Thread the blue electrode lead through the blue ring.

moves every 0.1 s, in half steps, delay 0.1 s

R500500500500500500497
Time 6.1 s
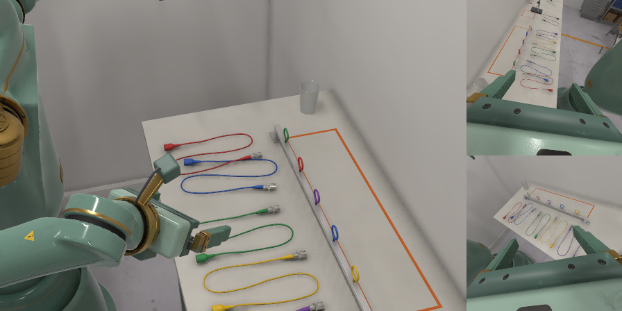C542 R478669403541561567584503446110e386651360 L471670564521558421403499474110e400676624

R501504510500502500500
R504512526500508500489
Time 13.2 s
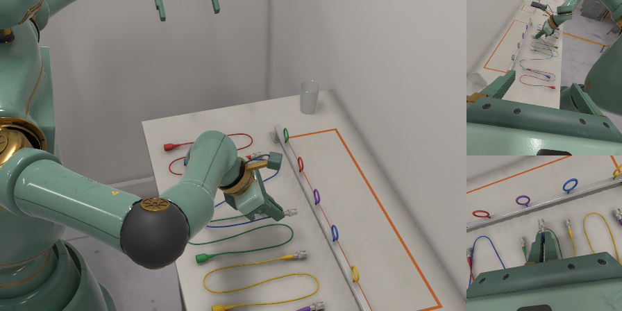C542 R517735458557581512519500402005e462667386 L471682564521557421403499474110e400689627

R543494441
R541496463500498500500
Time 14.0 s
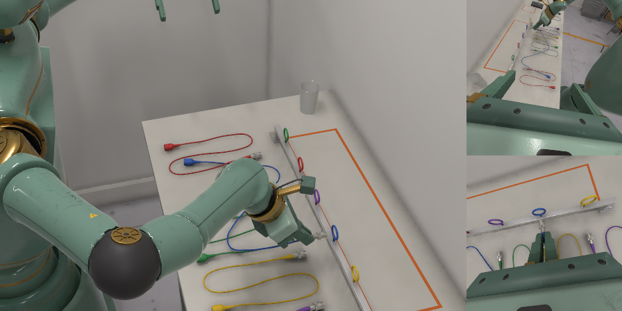C542 R528734447557581514524500403005e458669382 L471682564521558421403499474110e400688627

hold
hold
R506500502
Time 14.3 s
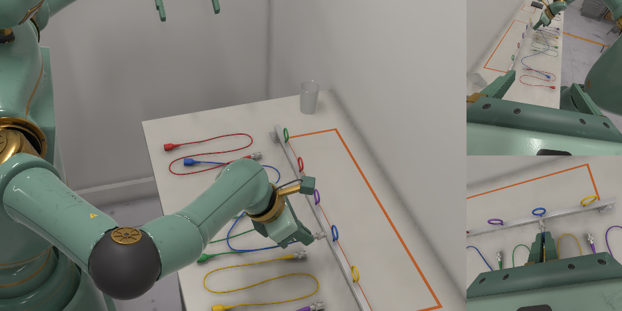C542 R528734447557581514524500403005e458669382 L471682564521558421403499474110e400688627

R512502505
R519504508500502500500
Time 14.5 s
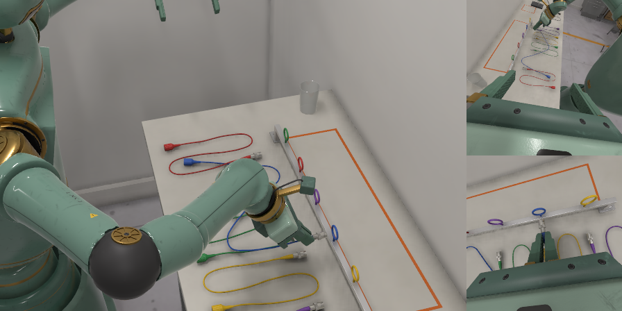C542 R529734447557581514524501403005e459669383 L471682564521558421403499474110e400688627

R525504508
R529502508
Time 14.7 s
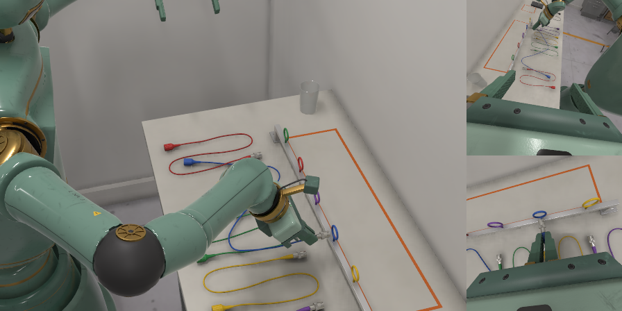C542 R531735448557581514523501403005e461669385 L471682564521558421403499474110e400688627

R531498508
R525498508
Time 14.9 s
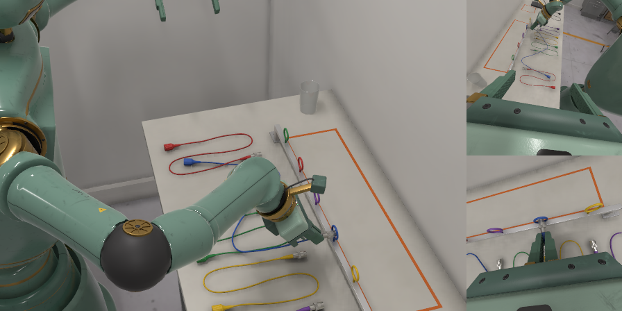C542 R535735448557581514523500403005e463669387 L471682564521558421403499474110e400688627

R520500506
R510502503e507492511
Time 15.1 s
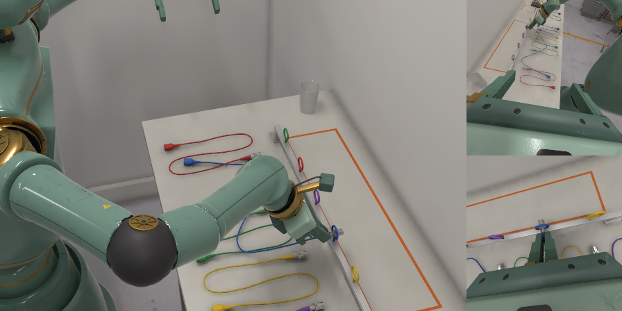C542 R537735449557581514523500403005e464669388 L471682564521558421403499474110e400688627

R502504500e504492506
R500504500e502500502
